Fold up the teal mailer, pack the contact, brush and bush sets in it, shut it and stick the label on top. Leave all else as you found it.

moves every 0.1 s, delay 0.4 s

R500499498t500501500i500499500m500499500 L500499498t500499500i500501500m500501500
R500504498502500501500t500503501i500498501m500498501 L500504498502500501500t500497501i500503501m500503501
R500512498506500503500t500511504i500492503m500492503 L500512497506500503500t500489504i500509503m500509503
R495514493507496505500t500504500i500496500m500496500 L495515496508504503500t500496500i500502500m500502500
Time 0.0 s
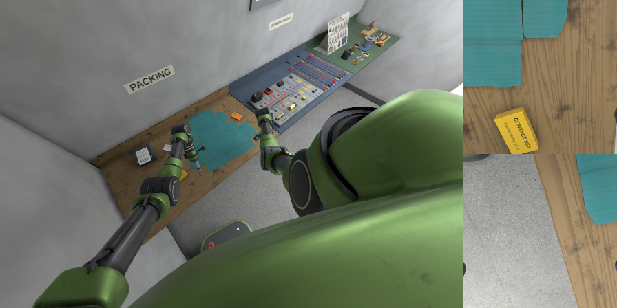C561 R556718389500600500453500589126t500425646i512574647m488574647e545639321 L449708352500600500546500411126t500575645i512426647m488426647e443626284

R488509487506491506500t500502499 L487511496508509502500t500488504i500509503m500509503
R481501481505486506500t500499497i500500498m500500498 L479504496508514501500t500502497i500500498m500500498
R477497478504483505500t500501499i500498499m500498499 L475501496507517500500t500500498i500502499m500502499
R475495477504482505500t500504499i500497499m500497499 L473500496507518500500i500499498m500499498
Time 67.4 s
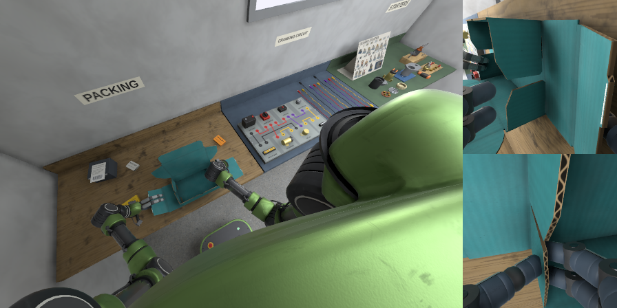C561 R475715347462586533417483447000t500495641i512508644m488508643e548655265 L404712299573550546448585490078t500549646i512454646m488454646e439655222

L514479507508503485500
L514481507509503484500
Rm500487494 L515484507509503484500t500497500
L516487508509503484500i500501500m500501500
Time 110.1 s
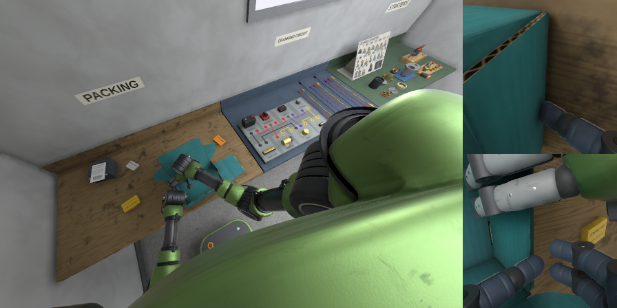C561 R424706318439574473442435451005t500495641i512516646m488516647e522652281 L428725306507590542415527456002t500506640i512487646m488486646e446655206

Rt500458507 Lt500493497i500506498m500506498
Lt500494498i500505498m500505498
Lt500495498i500505498
Lt500496499i500504499
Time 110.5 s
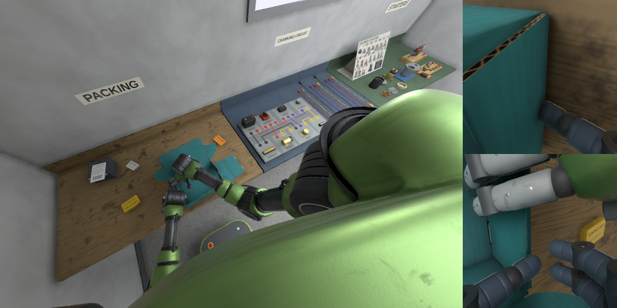C561 R423705318438574473442435451007t500492642i512516646m488516647e522652281 L428725307507590542415527456004t500506641i512486646m488486647e446655207

Lt500497499m500505499
Li500503499m500504499
hold
Lt500497499
Lm500505498
R501517498
R501518498
R501519498
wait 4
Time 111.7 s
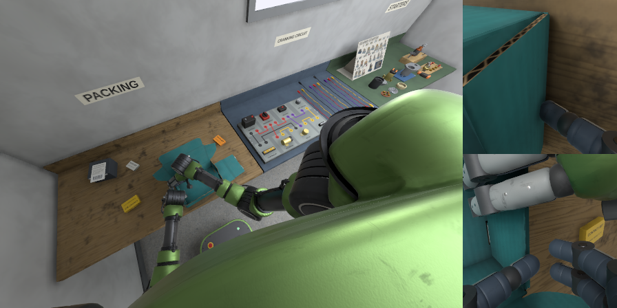C561 R423705318438574473442434451008t500491642i512516646m488516647e522652281 L428724307507590542415527456005t500508642i512485646m488485647e446655207

R500510497
R499502497
R499495496
R499491497
R501494499
hold
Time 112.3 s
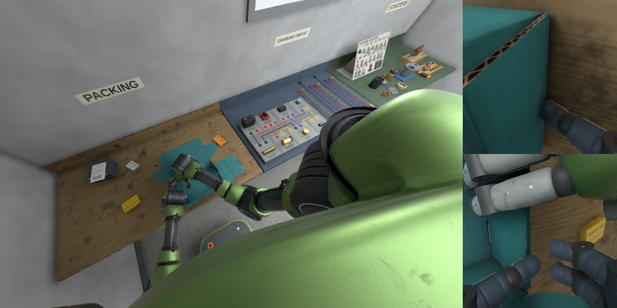C561 R423705318438574473442434451008t500492642i512516646m488516647e522652281 L428724307507590542415527456005t500508642i512485646m488485647e446655207

Rt500476501
Rt500481501
Rt500518498
Rt500527497
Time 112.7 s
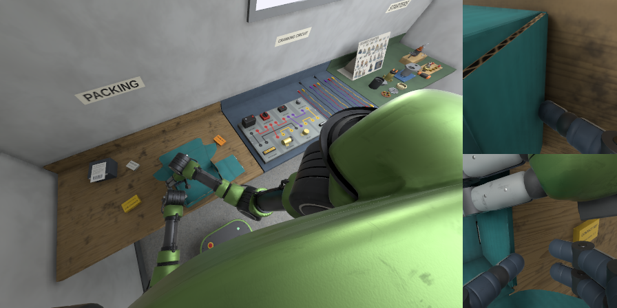C561 R423701316439574473442435451024t500476648i512516646m488516647e522652281 L429724307507590542415527456005t500507642i512485646m488485647e447655206

Rt500526496
R500500498
R501500497
hold
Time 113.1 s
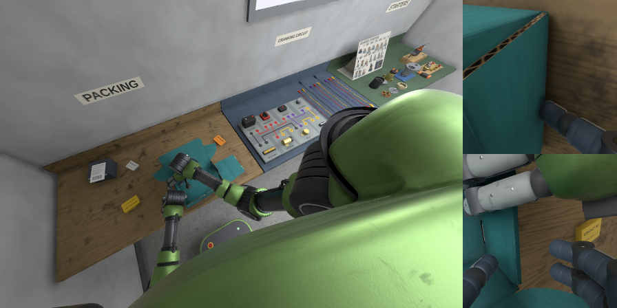C561 R423702316439575473442435451043t500456649i512516646m488516647e522652280 L429724306507591542415527455005t500507642i512485646m488485647e447655205

Rt500501500
Rt500501500
hold
hold
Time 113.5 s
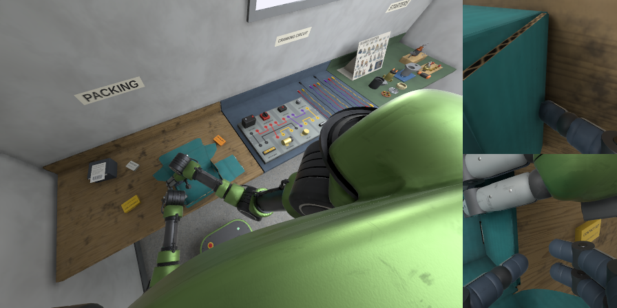C561 R423702316439575473442435451018t500482646i512516646m488516647e522652280 L429724306507591542415527456005t500507642i512485646m488485647e447655205

Lt500490495i500510497m500511496
Lt500481488i500518493m500520492
Lt500475484i500523490m500525489
Lt500476484
Lm500524489
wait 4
R500502500
R500505501
R500509501
R501511501
R502512501
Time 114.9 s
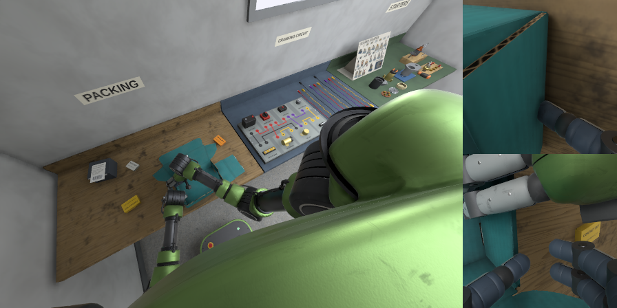C561 R424702315439575473442435451016t500483645i512516646m488516647e523652280 L429724306507591542415527456002t500505641i512486646m488486647e447655205

R502513500t500496502
R502513500t500492503
R502514500t500489505
Rt500485506
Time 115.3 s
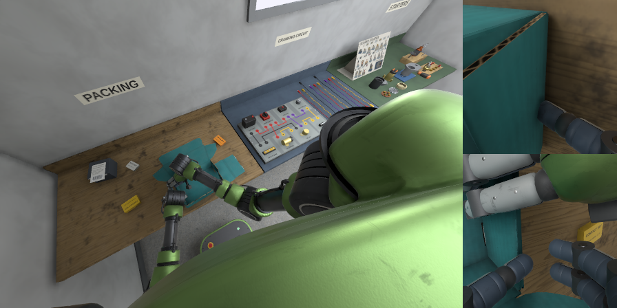C561 R423704316439575473442435451013t500487644i512516646m488516647e522652280 L429725306507591542415527456002t500505641i512486646m488486647e447655205

Rt500480507
Rt500476508
Rt500473509
Rt500470509
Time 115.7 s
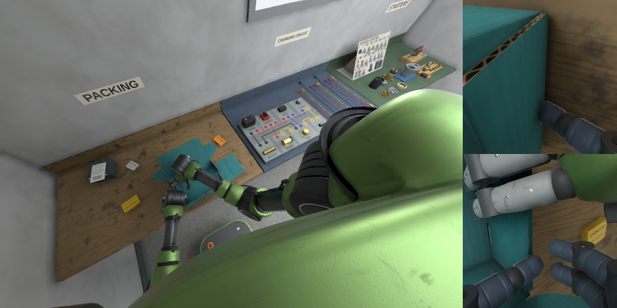C561 R424706317439575473442435451004t500495640i512516646m488516647e522652281 L428725306507590542415527456002t500505641i512486646m488486647e447655206

Rt500467510
Rt500465510
Rt500463509
Rt500461509 Lt500481488i500518492m500519492
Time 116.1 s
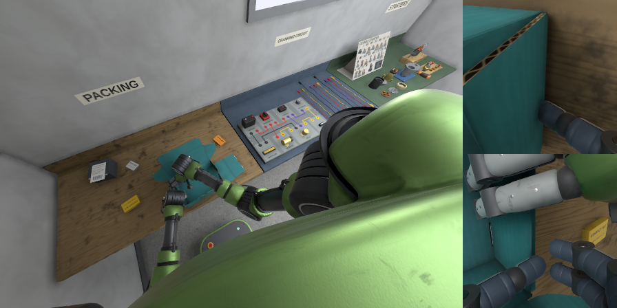C561 R424707317439574473442435451003t500496640i512516646m488516647e522652281 L428725306507590542415527456002t500505641i512486646m488486647e446655206

Rt500460508 Lt500486492i500513495m500514494
R500512498t500459508 Lt500489495i500510497m500511496
Rt500458507 Lt500492496i500508497m500509497
Lt500493497i500507497m500508497
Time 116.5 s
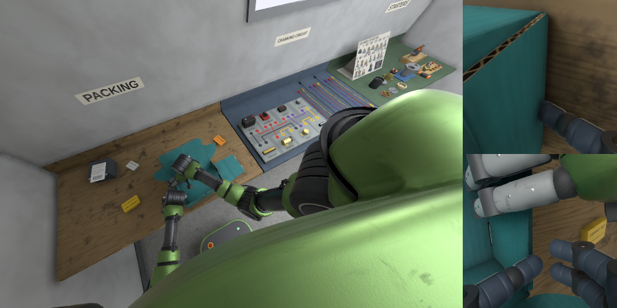C561 R424706317439574473442435451006t500494641i512516646m488516647e522652281 L428725307507590542415527456002t500505641i512486646m488486647e446655206

Lt500494498i500506498m500507498
Lt500495498i500505498m500506498
Lt500496499
Lt500496499
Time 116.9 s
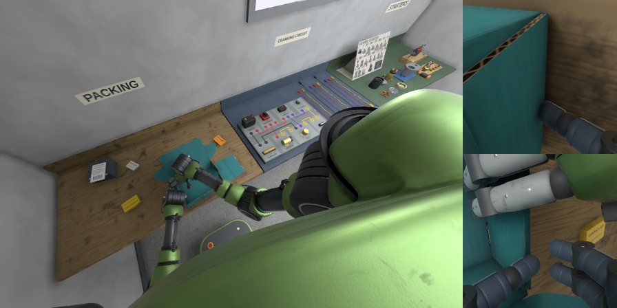C561 R423705317439574473442435451008t500491642i512516646m488516647e522652281 L428725307507590542415527455004t500506641i512486647m488485647e446655207

Lt500497499i500504498
L500501500m500506498
Lt500497499i500504499
Lm500505498
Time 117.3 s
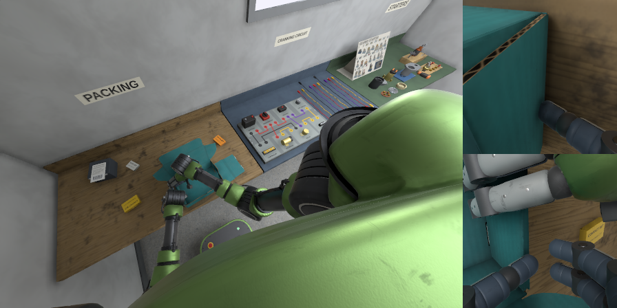C561 R423705317439574473442435451009t500490642i512516646m488516647e522652281 L428724307507590542415527455005t500507642i512485647m488485648e446655207

R501516499
R501518499
hold
hold
R500517499
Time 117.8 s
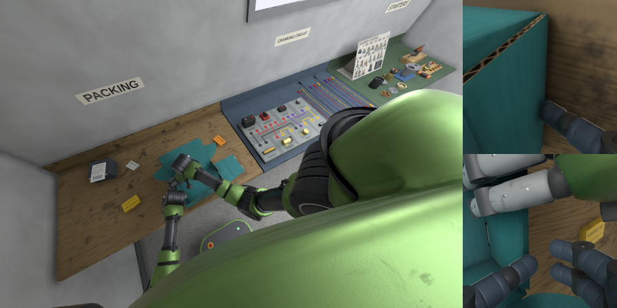C561 R423705317439574473442435451009t500490642i512516646m488516647e522652281 L428724307507590542415527455005t500507642i512485647m488485648e446655207

hold
hold
R499518499
R499520499
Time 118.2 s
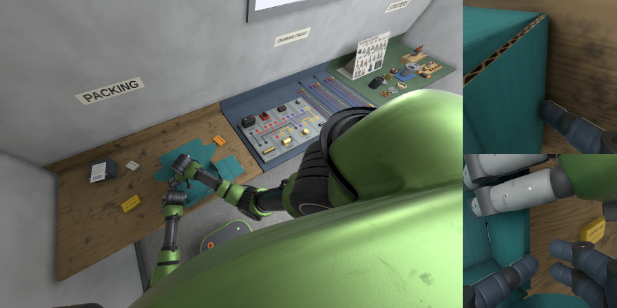C561 R423706318439574473442435451009t500491642i512516646m488516647e522652281 L428724307507590542415527455005t500507642i512485647m488485648e446655207

hold
hold
hold
hold
hold
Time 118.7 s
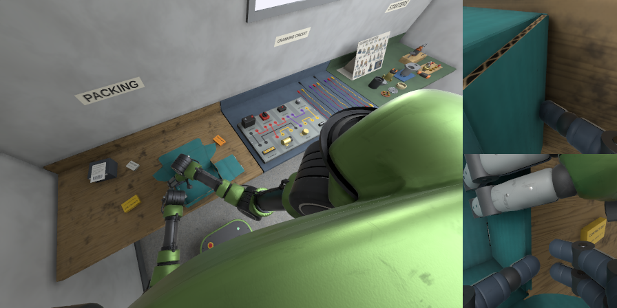C561 R423706318439574473442435451008t500492641i512516646m488516647e521652282 L428724307507590542415527455005t500507642i512485647m488485648e446655207

R498505498
R501492499
R516482501502500501500
R536479504504501502500t500479505m500499500
R554481499506501505500t500509498i500498500m500497499
R563482491506500506500t500533492i500493497m500492497 L502500499500500500500
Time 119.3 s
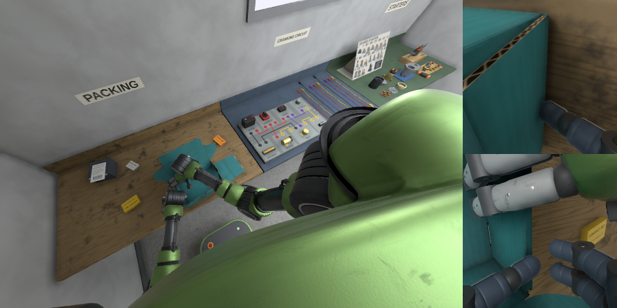C561 R423706318439574473442435451008t500491641i512516646m488516647e521652282 L428724307507590542415527455005t500507642i512485647m488485648e446655207

R568489483507500506500t500510497i500498500m500499500
R566494478506500506500t500507499i500500501m500502501
R555504470505499506500t500506498i500497499m500497499
R541513462503499507500t500519492i500489495m500488495 L500501500
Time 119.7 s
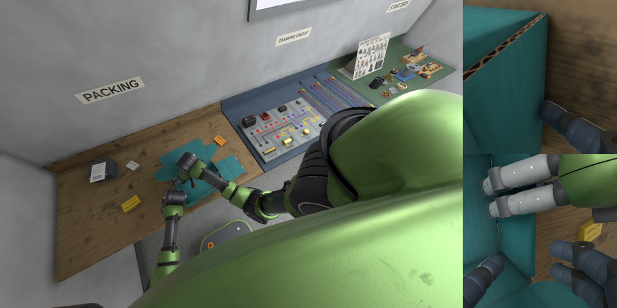C561 R433700317438574476443436450034t500465649i512516646m488515647e531654276 L429724306507591542415527456005t500506642i512485647m488485648e448655205

R530520457501498507500t500502500i500499500m500499500
R522524457501498507500t500495503i500504502m500505502
R511528462500498507500t500491505
R499532468500498507500
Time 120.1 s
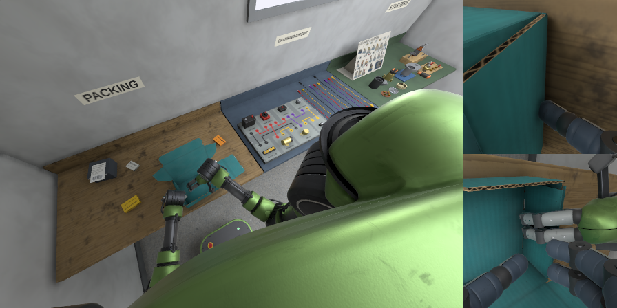C561 R453697311433571481447436445014t500483645i512514646m488513646e551655263 L428724306507591542415527456005t500507642i512485647m488485647e447655206

R486536476500498508500i500502501
R478536482501498508500
R475527491m500501500
R476514498
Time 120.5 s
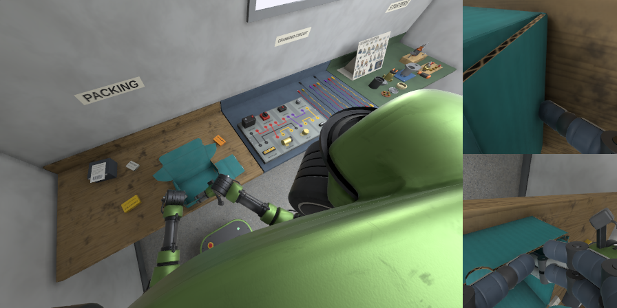C561 R460704298428566481453433443010t500486645i512512646m488512646e567652255 L428724306507591542415527456005t500507642i512485647m488485647e447655206

R481503505
R487499508
R493498507
R498499504
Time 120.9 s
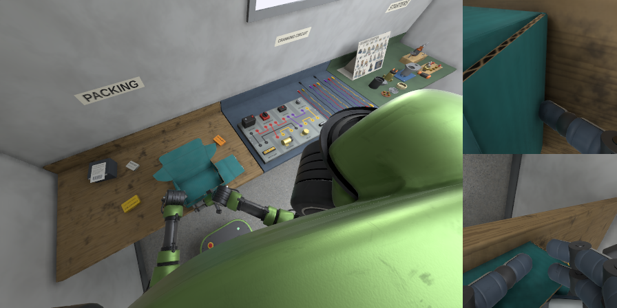C561 R455716291423560480460429441013t500485646i512514647m488514647e568652258 L429724306507591542415527456005t500507642i512485647m488485647e447655206

R506496500
R514492497
R522484499500501497500
R526477503500502494500
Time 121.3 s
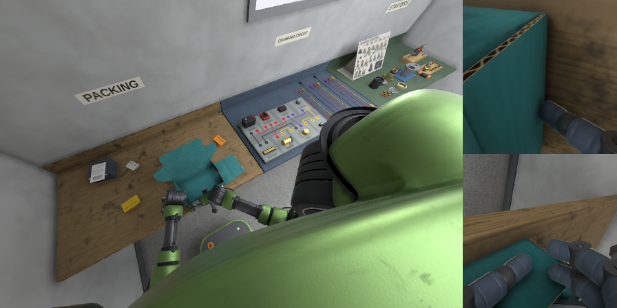C561 R450716293423560480461429441013t500485646i512514647m488514646e563653260 L429724306507591542415527456005t500507642i512485647m488485647e447655206

R528469509499502491500
R529467515500503490500t500498500i500502500m500502500
R525470529504504488500
R521476543509506487500t500496500i500503500m500503500
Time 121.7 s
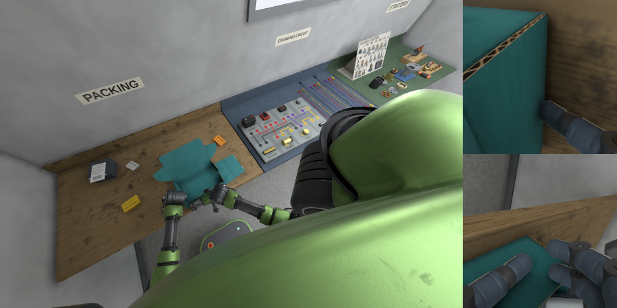C561 R453714293423560480460430441013t500485646i512514647m488515646e566652258 L429724306507591542415527456005t500507642i512485647m488485647e447655206

R517481554512507486500
R516484559514507486500t500497500i500504500m500503500
R516488561515507486500t500498500i500503500
R518492560515507487500t500497500i500504500m500503500
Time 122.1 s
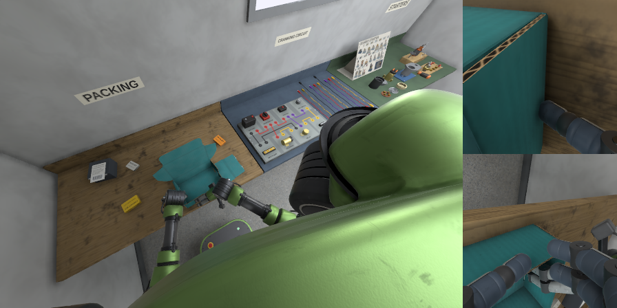C561 R462704298429568483451435442015t500483646i512515647m488516646e568651255 L428724306507591542415527456005t500507642i512485647m488485647e447655206

R521498559515508487500i500502500
R524504558516509487500t500497500i500503500m500503500
R526508558516509488500
R525510554516508489500m500502500
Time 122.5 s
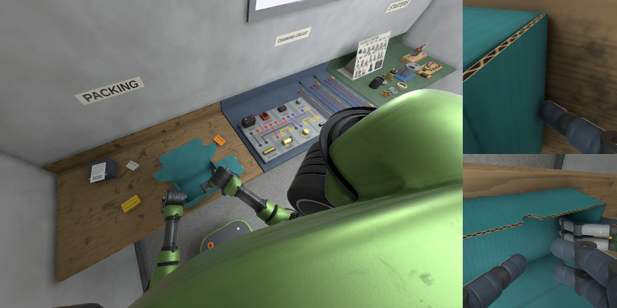C561 R468699316440580498438451438022t500480646i512519647m488519647e561653256 L429724306507591542415527456005t500507642i512485647m488485647e447655206

R518508539512506492500
R510504521
hold
hold
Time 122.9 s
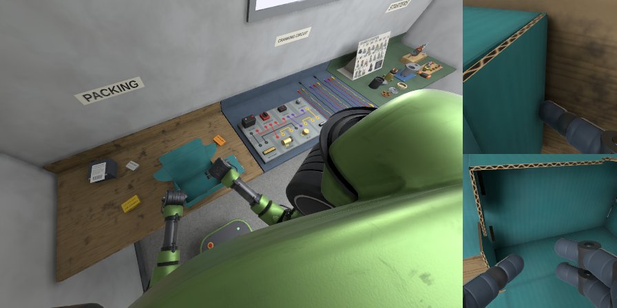C561 R476699335453586516427471438028t500477646i512522647m488521647e554654259 L429724306507591542415527456005t500507642i512485647m488485647e447655206

hold
hold
hold
hold
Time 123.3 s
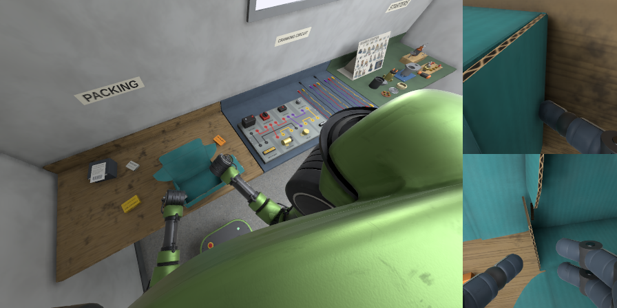C561 R481701346460587527422483440029t500477646i512522647m488522647e552655260 L429724306507591542415527456005t500507642i512485647m488485647e447655206

R500500500
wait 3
R497513504t500501500i500499500m500499500
R493524508t500503500i500497500m500497500
R491528509t500506498i500495499m500496499
R491523507t500504500i500496500m500497500
R492517505t500506498i500495499m500496499
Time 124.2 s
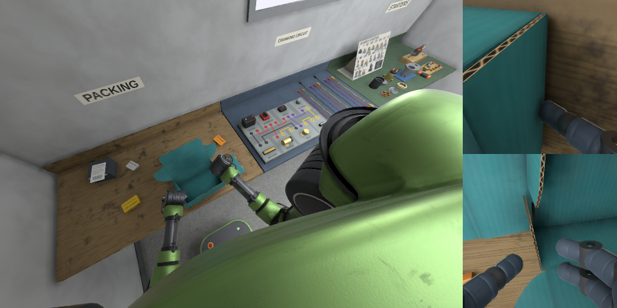C561 R481701346460587528422483440029t500477646i512522647m488522647e552655260 L429724306507591542415527456005t500507642i512485647m488485647e447655206

R494514503t500512496i500490497m500490497
R496509502t500502500i500498500m500498500
Rt500506498i500494498m500495499
Rt500493503i500504502m500504502
